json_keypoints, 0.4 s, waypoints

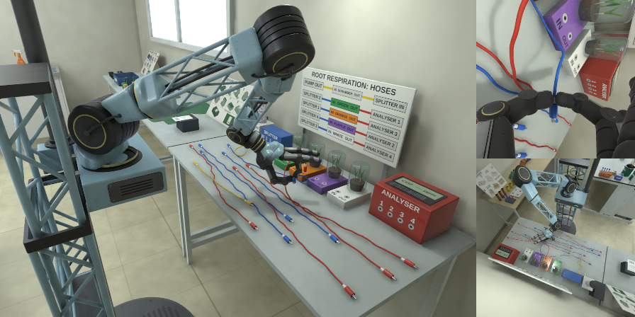R 668 -91 103, 59 -47 -66, 51 -41 75, 0, tips 0 -15 158, 30 116 164, 0 9 161, -30 116 164. Base. Camera -22 -839 659, 46 78 -43, 86 -51 0
{"arm": {"points": [597.6, -34.0, 182.0, 662.7, -86.6, 95.4, 673.1, -95.0, 110.7], "thumb": [0.0, -14.7, 158.0], "index": [30.3, 116.3, 163.6], "middle": [0.0, 9.0, 160.5], "ring": [-30.3, 116.1, 163.7]}, "base": [0.0, 0.0, 0.000]}

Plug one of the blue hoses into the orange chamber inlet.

{"arm": {"points": [594.7, 14.8, 185.8, 693.4, -19.0, 125.5, 696.1, -31.8, 140.6], "thumb": [0.0, -10.6, 156.3], "index": [30.3, 114.3, 164.6], "middle": [0.0, 2.6, 157.3], "ring": [-30.3, 115.1, 164.7]}, "base": [0.2, 0.0, 0.000]}
